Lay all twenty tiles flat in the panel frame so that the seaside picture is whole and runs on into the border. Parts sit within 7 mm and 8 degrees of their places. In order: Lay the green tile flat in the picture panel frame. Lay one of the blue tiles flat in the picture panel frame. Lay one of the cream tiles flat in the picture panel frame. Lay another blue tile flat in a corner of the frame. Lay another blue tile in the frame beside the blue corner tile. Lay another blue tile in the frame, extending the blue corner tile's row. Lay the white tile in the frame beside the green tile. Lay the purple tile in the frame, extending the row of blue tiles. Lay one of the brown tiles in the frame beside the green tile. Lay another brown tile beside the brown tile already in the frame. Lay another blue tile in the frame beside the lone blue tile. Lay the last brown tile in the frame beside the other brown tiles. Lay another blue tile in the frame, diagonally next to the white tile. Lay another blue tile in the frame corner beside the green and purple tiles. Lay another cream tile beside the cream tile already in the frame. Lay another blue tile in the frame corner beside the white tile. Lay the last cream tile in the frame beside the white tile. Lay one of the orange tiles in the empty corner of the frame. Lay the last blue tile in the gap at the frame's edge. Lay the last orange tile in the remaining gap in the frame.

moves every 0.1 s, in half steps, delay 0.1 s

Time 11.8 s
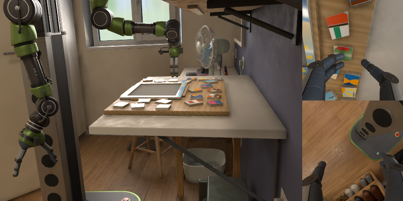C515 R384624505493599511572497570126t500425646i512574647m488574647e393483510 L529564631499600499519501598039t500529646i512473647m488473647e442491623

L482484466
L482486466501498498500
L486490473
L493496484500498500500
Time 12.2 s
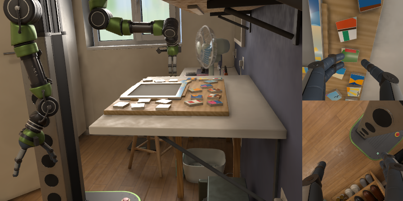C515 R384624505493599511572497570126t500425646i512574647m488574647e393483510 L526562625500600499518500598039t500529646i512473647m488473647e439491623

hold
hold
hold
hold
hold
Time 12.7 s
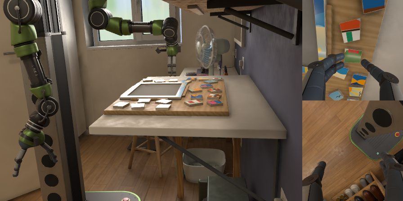C515 R384624505493599511572497570126t500425646i512574647m488574647e393483510 L525561624500600499517501599039t500529646i512473647m488473647e439491623

hold
L498502499
L498506499
L498510499
L500514500
L500514500
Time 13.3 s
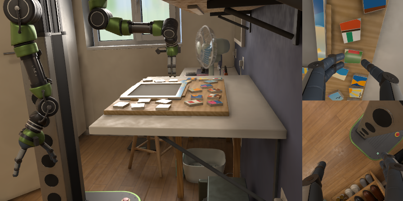C515 R384624505493599511572497570126t500425646i512574647m488574647e393483510 L525563624500600499517501599039t500529646i512473647m488473647e439491623

L499514502
L497514500
L497514500
L500514500
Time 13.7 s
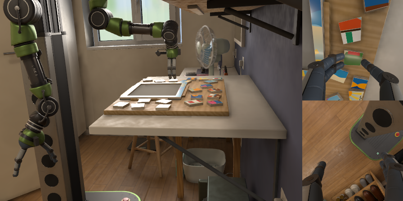C515 R384624505493599511572497570126t500425646i512574647m488574647e393483510 L525565624500600499517501599039t500529646i512473647m488473647e440491623

L500514500
L500516500
L500516500
L500512500
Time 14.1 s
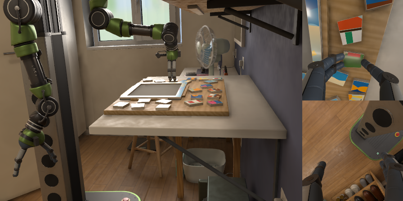C515 R384624505493599511572497570126t500425646i512574647m488574647e393483510 L525568624500600499517501599039t500529646i512473647m488473647e440491623

L500500500
Lm500499500
hold
hold
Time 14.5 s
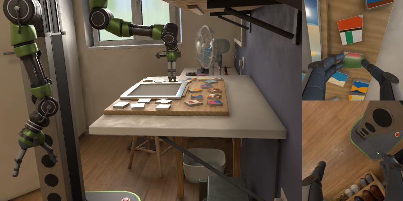C515 R384624505493599511572497570126t500425646i512574647m488574647e393483510 L525568624500600499517501599039t500529646i512473647m488472647e440491623

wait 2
Lt500499500i500501500m500501500
Lt500495500i500505500m500505500
hold
Lt500495500m500505500
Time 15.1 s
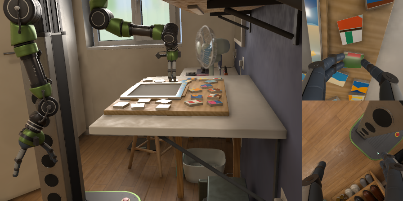C515 R384624505493599511572497570126t500425646i512574647m488574647e393483510 L525568624500600499517501599034t500526646i512475647m488475647e440491623

Lt500491497i500507498m500507498
Lt500484494i500513496m500512496
Lt500483494i500514496m500513496
L499492502t500484495i500513497m500512497
L499478502t500485495i500512496
L497466497498496499500
L495460490493488499500t500486496m500511497
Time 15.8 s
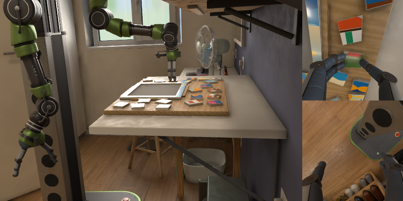C515 R384624505493599511572497570126t500425646i512574647m488574647e393483510 L525567624500600499517501598033t500525645i512475647m488475647e440491623

L488458477484470500500i500511497
L480456462476450501500t500487496
L471456444466428497500
L465460430458412493500
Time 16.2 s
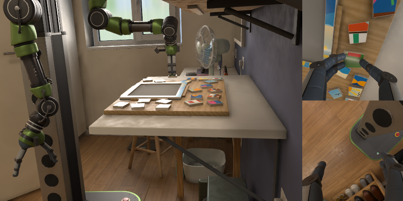C515 R384624505493599511572497570126t500425646i512574647m488574647e393483510 L523559619501599490498510599033t500525645i512475647m488475647e438491623

L458470420461400490500
L455480414468394488500
L452488409479390490500
L453494404485388493500
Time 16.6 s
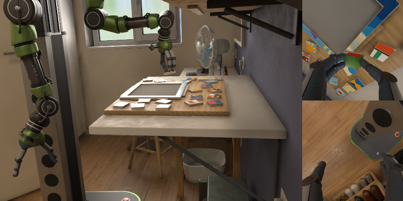C515 R384624505493599511572497570126t500425646i512574647m488574647e393483510 L518554608516596475454529584033t500525645i512475647m488475647e433491624

L454498403493388496500
L454500403496388499500m500510497
L455500401497388503500
L455502401498388509500
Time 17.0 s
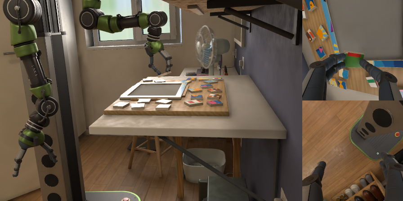C515 R384624505493599511572497570126t500425646i512574647m488574647e393483510 L511554592533593486415536538033t500525645i512475647m488475647e429490627

L457504403497388513500
L457504403494390519500
L458506404489390525500
L461508404484390528500
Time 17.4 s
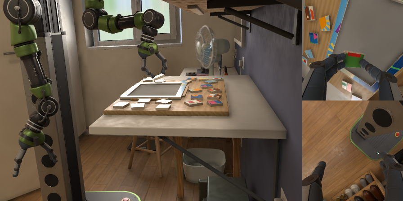C515 R384624505493599511572497570126t500425646i512574647m488574647e393483510 L504554577531595507407531479033t500525645i512475647m488475647e433491627

L463516408476390532500
L463526411468390531500
L464532416471394522500
L465532423478400513500
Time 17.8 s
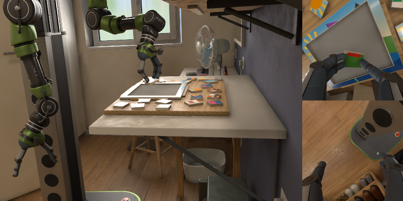C515 R384624505493599511572497570126t500425646i512574647m488574647e393483510 L497556561509599509434512426033t500525645i512475647m488475647e437491624

L471528436488418505500
L478520452493440502500
L486512470496462499500
hold
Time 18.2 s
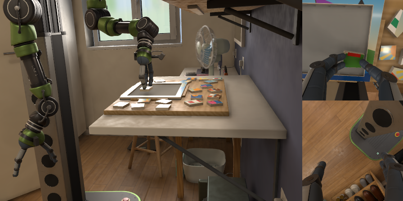C515 R384624505493599511572497570126t500425646i512574647m488574647e393483510 L491561550500600502478502403033t500525645i512475647m488475647e435491626

hold
hold
L500500500
hold
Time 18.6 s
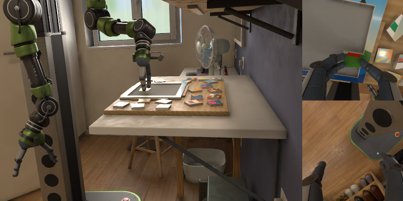C515 R384624505493599511572497570126t500425646i512574647m488574647e393483510 L491562548501600501486501401033t500525645i512475647m488475647e435491627

hold
L504502501
L507504501
L507510501503500500500
L504516498
L501518498
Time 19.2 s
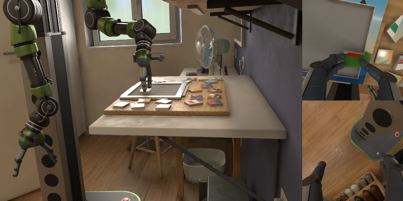C515 R384624505493599511572497570126t500425646i512574647m488574647e393483510 L491563548501600501486502401033t500525645i512475647m488475647e435491626

L500518497500500500500
L498512499
hold
hold
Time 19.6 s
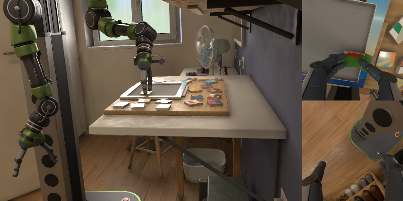C515 R384624505493599511572497570126t500425646i512574647m488574647e393483510 L492566547501600502486502401033t500525645i512475647m488475647e436491625

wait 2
Lt500491498i500507498m500507498
Lt500499499i500501499m500501499
Lt500504500i500497500m500497500
Lt500505500i500496500m500496500
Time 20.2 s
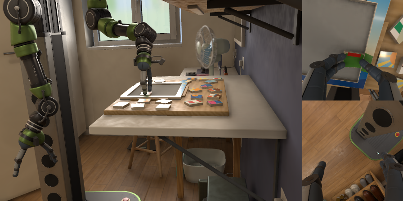C515 R384624505493599511572497570126t500425646i512574647m488574647e393483510 L492566548501600502486502401033t500525645i512475647m488475647e436491625

hold
Li500498500
L502492501t500500501
L500486500
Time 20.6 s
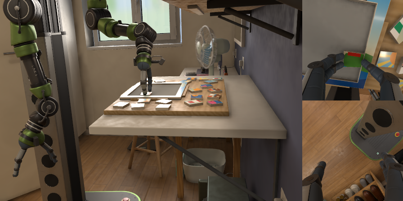C515 R384624505493599511572497570126t500425646i512574647m488574647e393483510 L492566548501600502486502401041t500530645i512472647m488472647e436491625

L500482494500508500500
L496484486500518500500
L494482466500536500500
L492482448500556500500
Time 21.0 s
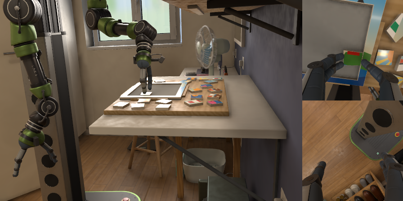C515 R384624505493599511572497570126t500425646i512574647m488574647e393483510 L491564547501600502482502402040t500529646i512472647m488472647e437491625

L489480430499576502500
L486482417499590502500
L486488409499596502500
L484494405499600502500
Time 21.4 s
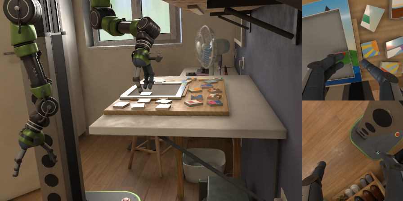C515 R384624505493599511572497570126t500425646i512574647m488574647e393483510 L489560535502600502441502419040t500529646i512472647m488472647e447490612

L482506404500600503500
L483516406500600503500
L483522412499592502500
L485522422499584502500
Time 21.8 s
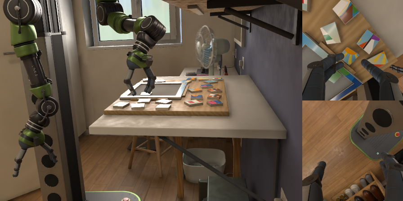C515 R384624505493599511572497570126t500425646i512574647m488574647e393483510 L487561521502600501409502458040t500529646i512472647m488472647e455485597

L487516439499564502500
L491508458499546502500
L494502479500524500500
hold
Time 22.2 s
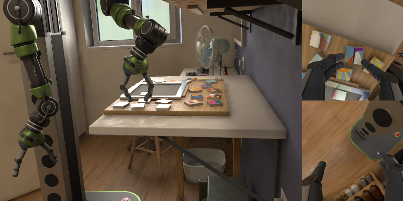C515 R384624504493599511572497570126t500425646i512574647m488574647e393483510 L485565508501600500400501500040t500529646i512472647m488472647e463475578

hold
hold
hold
hold
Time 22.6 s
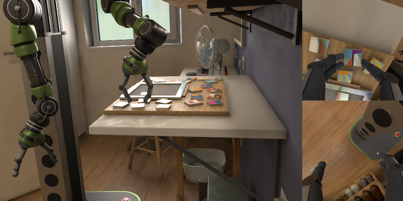C515 R384624505493599511572497570126t500425646i512574647m488574647e393483511 L485565508501600500400501502040t500529646i512472647m488472647e463474577

hold
L500506503t500498499i500502500m500502500
L499514504499500502500
L499518504
L500518503
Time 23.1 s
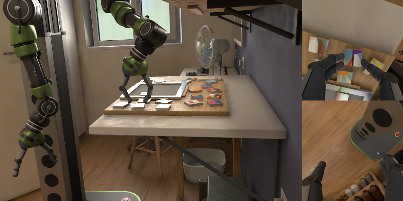C515 R384624505493599511572497570126t500425646i512574647m488574647e393483510 L485566508501600500400501502037t500528645i512473647m488473647e464474576

hold
hold
hold
hold
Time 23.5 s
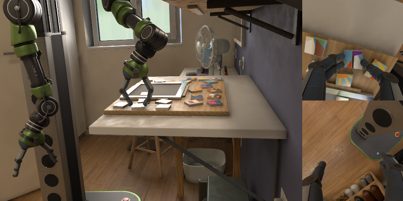C515 R384624505493599511572497570126t500425646i512574647m488574647e393483510 L485568508501600500400501502037t500527646i512473647m488474647e465473575

Lt500500501
hold
L497500503t500501501
hold
Lt500501500
L499500504
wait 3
Lt500494500i500505500m500505500
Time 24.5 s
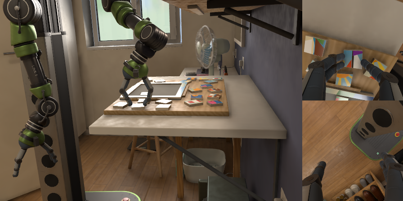C515 R384624505493599511572497570126t500425646i512574647m488574647e393483510 L485568508501600500400501502038t500528646i512473647m488473647e464473576

hold
Lt500498500i500501500m500501500
Lt500491497i500507498m500507498
Lt500485494i500512496m500512496
Lt500484494i500513496m500513496
L499492502
L499478502t500485495
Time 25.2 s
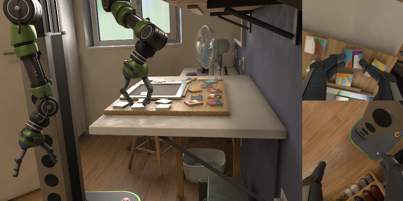C515 R384624505493599511572497570126t500425646i512574647m488574647e393483510 L485568508501600500400501502031t500524645i512476647m488476647e464473576

L502468507500498500500m500512497
L507464516500494500500i500512497
L518462534500482500500
L533456557500468500500
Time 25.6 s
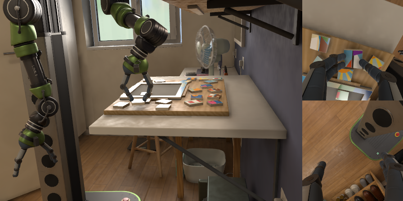C515 R384624504493599511572497570126t500425646i512574647m488574647e393483510 L485563509501600500400501500031t500524645i512476647m488476647e463476579

L548458583500452500500
L558470605500438500500
L566484617500430500500t500486496i500511497m500511497
L569492622500426500500t500487496
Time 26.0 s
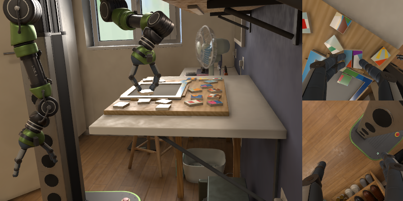C515 R384624505493599511572497570126t500425646i512574647m488574647e393483510 L495557525501600500405501468031t500524645i512476647m488476647e458485597

L572496622501424498500
L571498621501422498500
L569504619501422498500
L569508619501420498500
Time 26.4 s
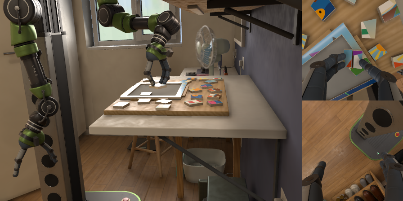C515 R384624505493599511572497570126t500425646i512574647m488574647e393483510 L507557545501600500429501430031t500524645i512476647m488476647e453489611

L566516614501424498500
L561524607501428498500
L551528588501442498500
L538524564501456498500
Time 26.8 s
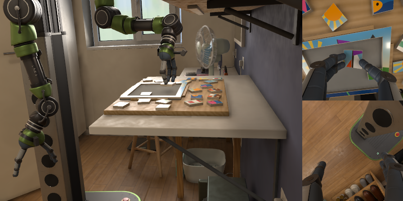C515 R384624505493599511572497570126t500425646i512574647m488574647e393483510 L518560563500600501463501407031t500524645i512476647m488476647e448490618

L523516541501472498500
L512508520
hold
hold
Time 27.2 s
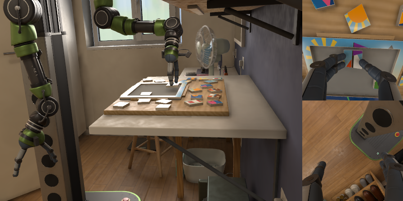C515 R384624505493599511572497570126t500425646i512574647m488574647e393483510 L521562568501600501475501403031t500524645i512476647m488476647e448490619

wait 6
L498498499
hold
hold
hold
L498502499
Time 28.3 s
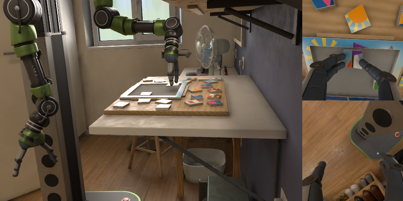C515 R384624505493599511572497570126t500425646i512574647m488574647e393483510 L521562568501600502475502403031t500524645i512476647m488476647e447490619

L497504497
L496510499
L497516500
L500520500
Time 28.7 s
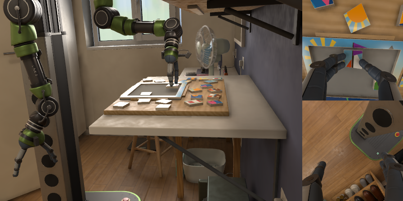C515 R384624505493599511572497570126t500425646i512574647m488574647e393483510 L520563567501600502475502403031t500524645i512476647m488476647e448490619

L503518500
L503512500
hold
hold
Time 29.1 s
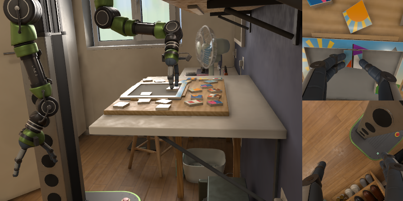C515 R384624505493599511572497570126t500425646i512574647m488574647e393483510 L521566567501600502475502403031t500524645i512476647m488476647e448490619

hold
Lt500488496
Lt500492498i500507498m500507498
Lt500499499i500502499m500502499
Lt500504500i500498499m500498499
Lt500505501i500497500m500497500
Li500496500m500496500
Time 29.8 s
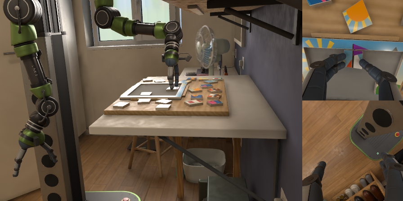C515 R384624505493599511572497570126t500425646i512574647m488574647e393483510 L521566567501600502475502403032t500525645i512476646m488476646e448490619

Lt500502500i500498500m500498500
L499492502i500499500m500499500
L500484503500498500500
L505478510500492500500
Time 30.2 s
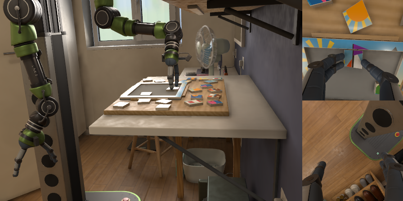C515 R384624505493599511572497570126t500425646i512574647m488574647e393483510 L521565567501600501475502403039t500529645i512473646m488473646e448490619

L513478519500482500500
L530474539500464500500
L546470560500446500500
L562472584500426500500
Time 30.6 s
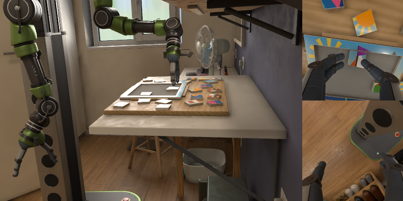C515 R384624505493599511572497570126t500425646i512574647m488574647e393483510 L524562571500600502487502401039t500529645i512473646m488473646e447490619

L572482601500412500500
L580492610500404500500
L583498613500402500500
L586502612500402500500
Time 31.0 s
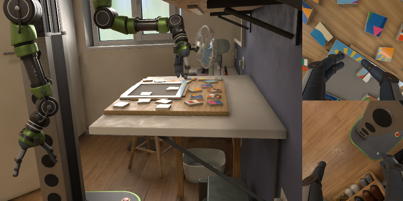C515 R384624505493599511572497570126t500425646i512574647m488574647e393483510 L536559587499600501536501407039t500529645i512473646m488473646e446490621

L584506614501402498500
L586512615501404498500
L586516615503406497500
L583524610501412498500
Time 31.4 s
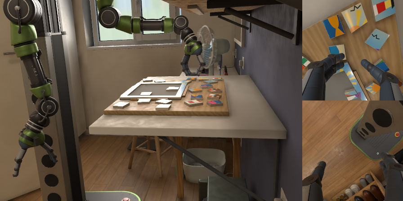C515 R384624505493599511572497570126t500425646i512574647m488574647e393483510 L552560608498600500584502446039t500529645i512473646m488473646e453490623

L574528598501420498500
L559522576501438498500
L541514553503458497500
L522506529503478497500
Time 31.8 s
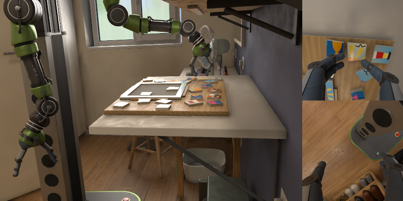C515 R384624505493599511572497570126t500425646i512574647m488574647e393483510 L562564622498600499598502480039t500529645i512473646m488473646e461488624

hold
hold
hold
L498498499500500500500
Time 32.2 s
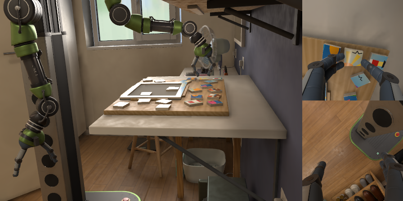C515 R384624505493599511572497570126t500425646i512574647m488574647e393483510 L564565624499600500599501486039t500529645i512473646m488473646e463487624

hold
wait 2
L498506499
L498514499502498501500
L498518499
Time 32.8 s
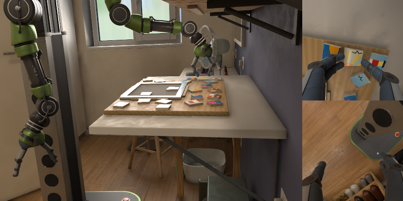C515 R384624505493599511572497570126t500425646i512574647m488574647e393483510 L564565624499600500599501486039t500529645i512473646m488473646e463487624

L497516500
L499510502
hold
hold
